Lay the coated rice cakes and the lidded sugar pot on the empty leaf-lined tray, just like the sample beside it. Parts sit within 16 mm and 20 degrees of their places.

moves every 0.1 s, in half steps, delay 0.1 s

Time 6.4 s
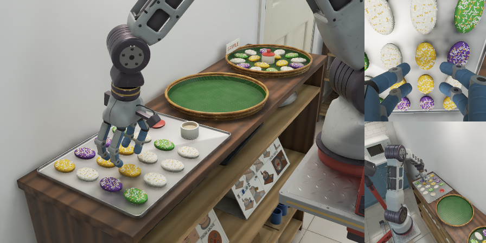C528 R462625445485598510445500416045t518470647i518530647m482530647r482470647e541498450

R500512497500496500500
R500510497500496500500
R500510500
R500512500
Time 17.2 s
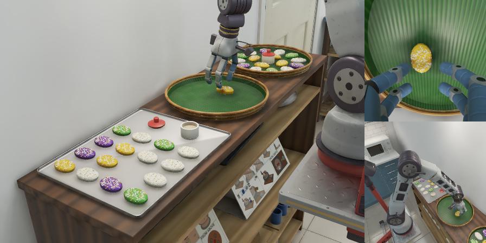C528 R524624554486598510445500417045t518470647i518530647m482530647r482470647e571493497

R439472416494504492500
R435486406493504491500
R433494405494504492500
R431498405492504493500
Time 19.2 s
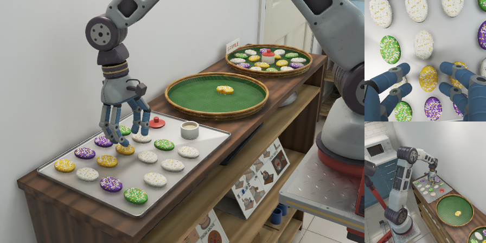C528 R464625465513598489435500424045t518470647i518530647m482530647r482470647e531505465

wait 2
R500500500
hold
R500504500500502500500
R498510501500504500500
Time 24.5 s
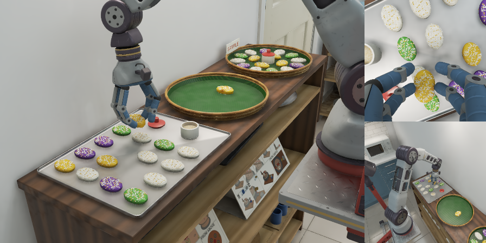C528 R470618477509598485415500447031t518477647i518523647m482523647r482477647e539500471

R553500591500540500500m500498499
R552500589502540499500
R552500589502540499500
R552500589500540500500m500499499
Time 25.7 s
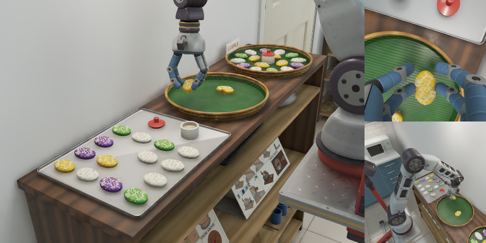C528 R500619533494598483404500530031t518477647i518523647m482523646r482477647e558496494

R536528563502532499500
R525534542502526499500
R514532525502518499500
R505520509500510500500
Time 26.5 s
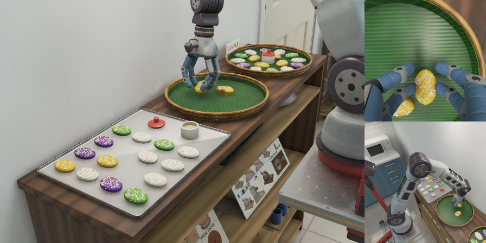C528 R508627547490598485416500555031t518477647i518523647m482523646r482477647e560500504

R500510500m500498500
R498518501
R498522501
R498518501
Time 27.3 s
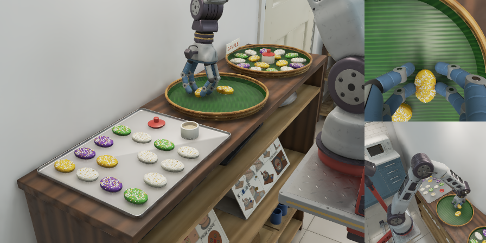C528 R508632547490598485416500555031t518477647i518523647m482523647r482477647e558502506

hold
Rt500499500i500501500m500500499r500500499
Rt500495500i500505500m500504500r500496500
Rm500506500r500494500
Ri500504500m500506500r500494500
Rm500503500r500497500
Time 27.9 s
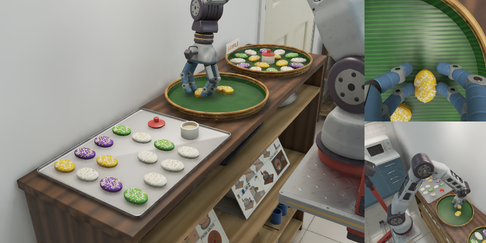C528 R508632548490598485416500555038t518473647i518527647m482526647r482474646e558502506

hold
Rr500501500
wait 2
R500484500t500498500i500502500m500502500r500498500
R498464497500498500500r500498500
R490446480500490500500
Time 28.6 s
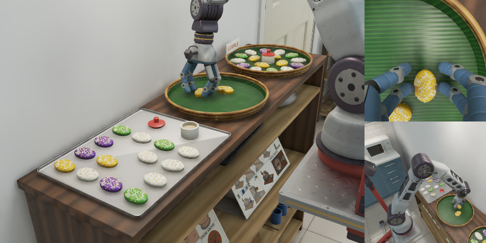C528 R508631548490598485416500555042t518471647i518529647m482529647r482471646e558502506

R478444462500480500500
R464454437500470500500
R453470420500464500500
R447486409500460500500
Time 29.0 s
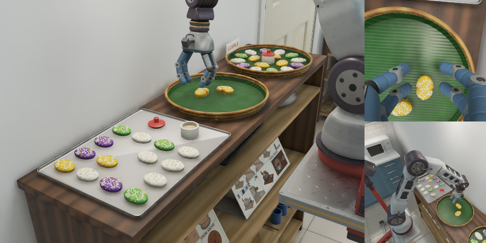C528 R504620540492598484410500544044t518470647i518530647m482531647r482469646e560497498

R447492409500458500500
R445498411500458500500
R445498411500458500500
R447500409499460498500
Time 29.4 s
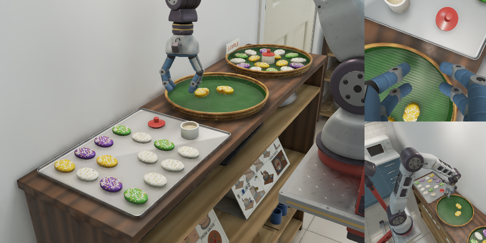C528 R494618522497599483401500516044t518470647i518530647m482531647r482469646e555496490

R447500409497460500500
R447502409498460501500
R446500408498458501500
R446500408500458500500
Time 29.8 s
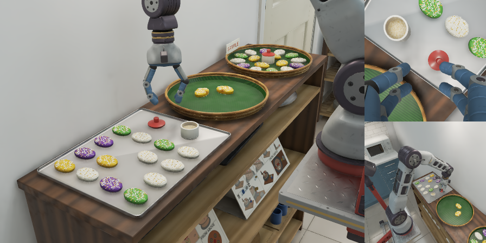C528 R483618503502598482401500488044t518470647i518530647m482531647r482469646e549497482

R447500409500460500500
R447500409500460500500
R447500409498460501500
R446502408498458501500
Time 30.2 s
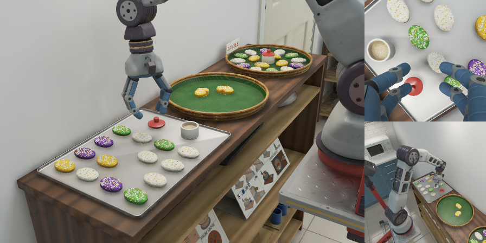C528 R473618484507598484409500459044t518470647i518530647m482531647r482469646e542499474

R447502409498460501500
R447506409500460500500
R448512411500460500500
R454522422500462500500
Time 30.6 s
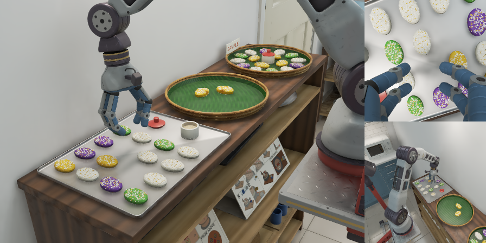C528 R463619465512598487424500435044t518470647i518530647m482531647r482469646e534504466

R462532436500466500500
R475536458498474501500
R487534477498480501500
R495522494
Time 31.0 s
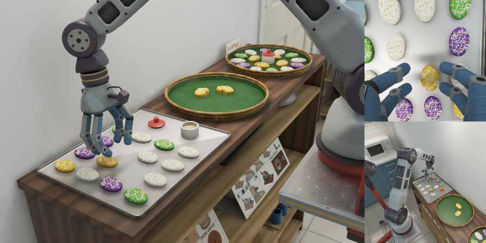C528 R455625452515598490442500418044t518470647i518530647m482531647r482469646e525510459

hold
R500500500500500500500
hold
R500502500
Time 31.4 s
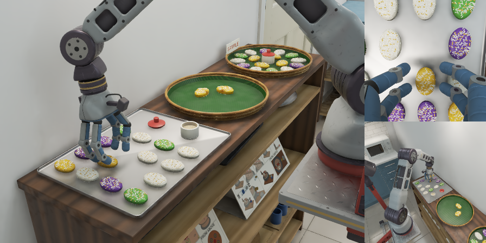C528 R455627451515598490446500416044t518470647i518530647m482531647r482469646e524512458

R500508500500502500500
R500516500500504500500
R502522499
R503522500
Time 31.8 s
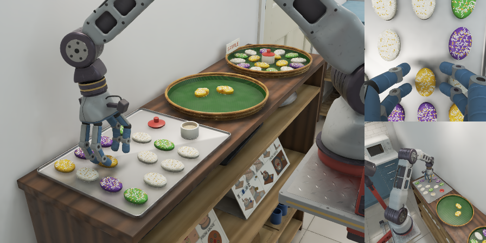C528 R455629451515598490445500417044t518470647i518530647m482531647r482469646e523512458

R500516500
R498510501
R500506500
hold
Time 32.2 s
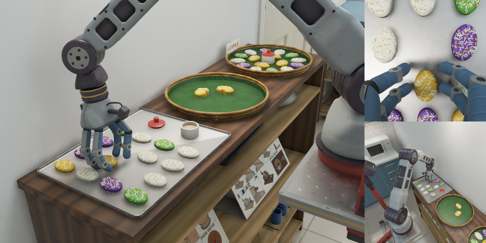C528 R455632451515598490444500417044t518470647i518530647m482531647r482469646e522514458

hold
hold
Rt500504500i500496500m500496500r500503500
Rt500506500i500494500m500495500r500505500
Rm500495500
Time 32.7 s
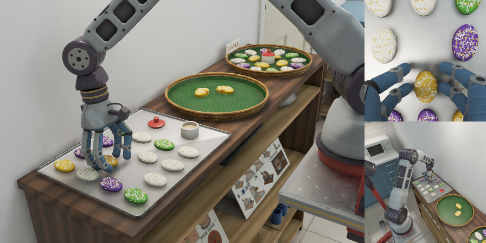C528 R455633451515598490444500417041t518472647i518528647m482529647r482471646e521514458

Rt500504500i500496500m500495500r500505500
Rm500498500r500502500
Ri500498500m500498500
R500494500i500499500m500498500r500502500
R500484500r500503500
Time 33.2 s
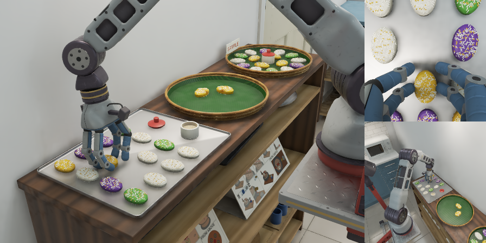C528 R455633451515598490444500417030t518477647i518523647m482525647r482475647e521514458

R500470500m500497500
R500460500r500503500
R500456500
R500460500
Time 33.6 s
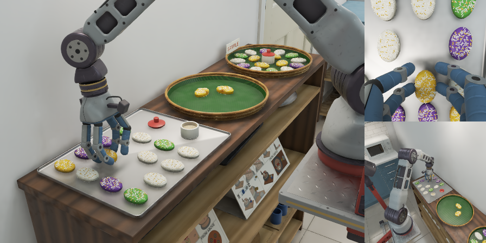C528 R455627451515598490444500417030t518477647i518523647m482524647r482476647e524511458

R500470500m500497499
Rr500503499
hold
hold
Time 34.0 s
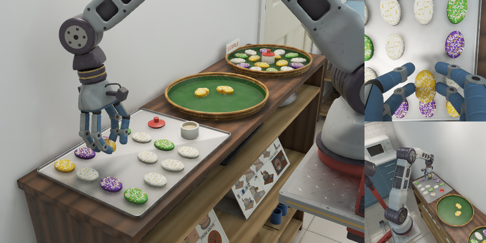C528 R455621451515598490444500417030t518477647i518523647m482523647r482476647e526509458

hold
R501498502
R510492513
R521486527
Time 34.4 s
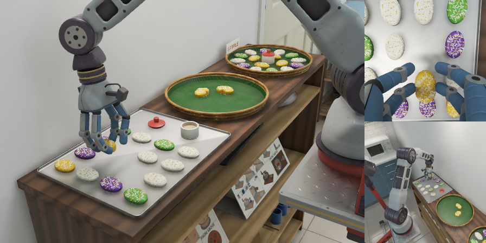C528 R455621451515598490444500417030t518477647i518523647m482523647r482477647e526509458

R537484547
R551488562
R562494576
R568498581
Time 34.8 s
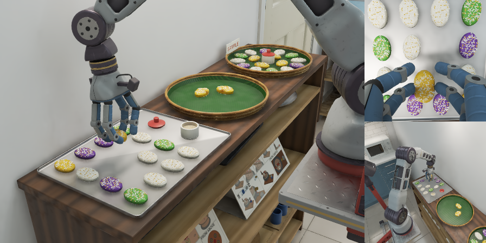C528 R462619459515598490444500417030t518477647i518523647m482523647r482477647e532505462

R571498584
R568498584
R568500584
R569500585
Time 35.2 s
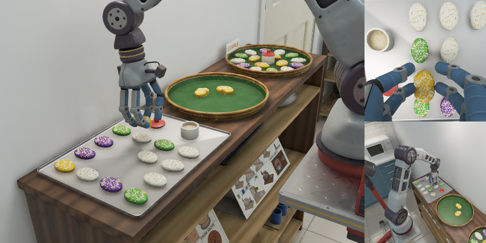C528 R475618477514598490444499417030t518477647i518523647m482523647r482477647e541499469

R571500584
R569500585502498499500m500497499
R569500585
R569500585
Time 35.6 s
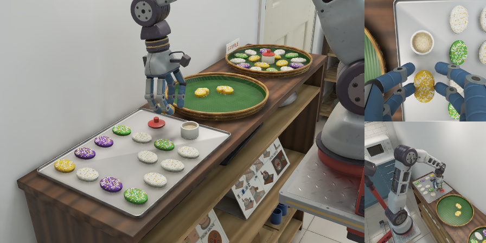C528 R489618494514598490445499417030t518477647i518523647m482523647r482477647e549496476

R571500584m500498499
R570502583
R568506584
R567510582
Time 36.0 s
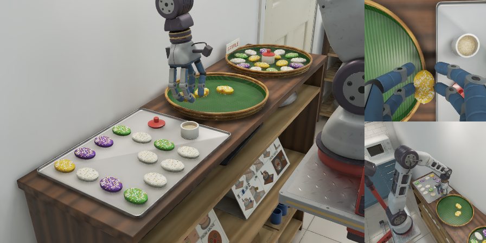C528 R503618512514598490445499416030t518477647i518523647m482523646r482477647e556494483

R561518574
R551526562
R533534543
R518534524
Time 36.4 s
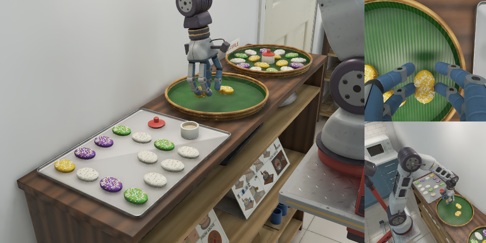C528 R515622527514598490445499416030t518477647i518523647m482523646r482477647e559494490

R506522508m500499500
hold
hold
R500500500
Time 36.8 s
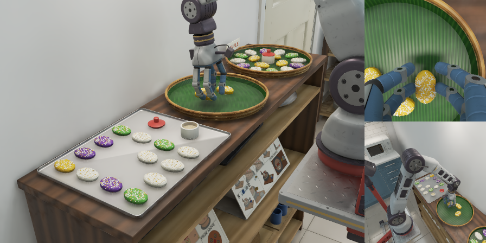C528 R517627530515598490445500416030t518477647i518523647m482523646r482477647e558496493

Rm500498500
R500502500
R500508500
R502516499
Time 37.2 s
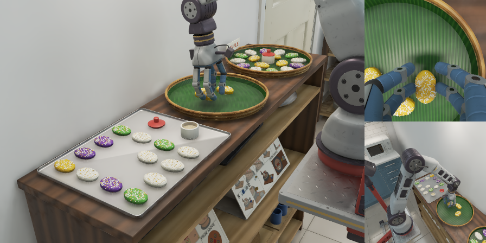C528 R517627530515598490445500416030t518477647i518523647m482523647r482477647e558496494

R502520499
R500520500
R500516500
R500512500
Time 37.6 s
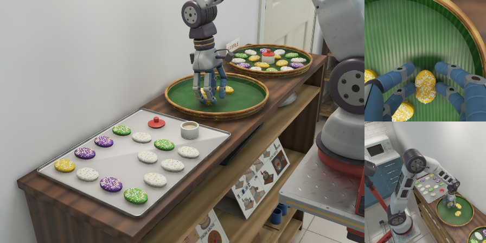C528 R518630530515598490445500416030t518477647i518523647m482523647r482477647e556498495

R500506500
hold
hold
Rt500499500i500501500m500499500r500500499
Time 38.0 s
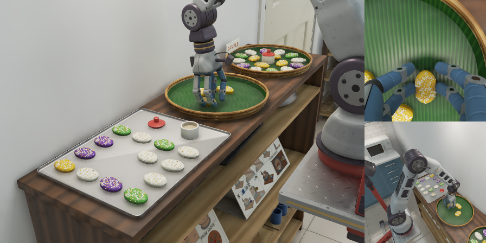C528 R518632530515598490445500416030t518477647i518523647m482523647r482477647e555498496

Rt500495500i500505500m500503500r500496500
Rt500494500i500506500m500505500r500494500
Rm500505499r500495500
hold
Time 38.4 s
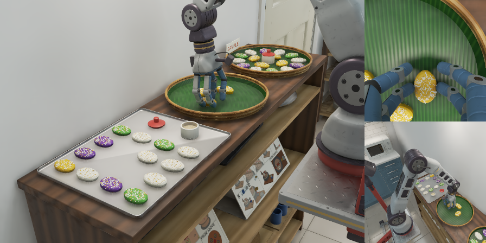C528 R518632530515598490445500416039t518472647i518527647m482526647r482473646e555498496

Rm500502500r500499500
hold
hold
R500480500t500498500i500502500m500501500r500498500
R495460497m500501500
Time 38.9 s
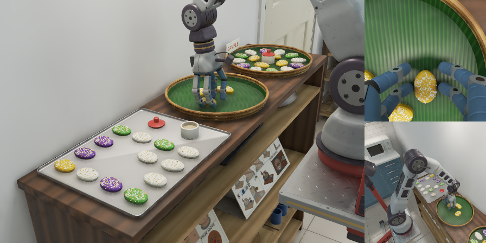C528 R518632530515598490445500416042t518471647i518529647m482529647r482471646e555498496

R479444483501500502500
R457444465502500503500
R437454445505500506500
R420472433506500508500
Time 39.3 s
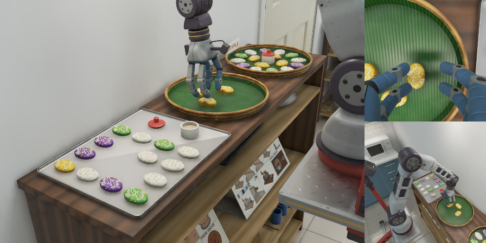C528 R512621525513599492445500416046t518469647i518531647m482530647r482469646e559494490

R412488426505500509500
R409494426505500509500
R411498428505500509500
R411500428505500509500
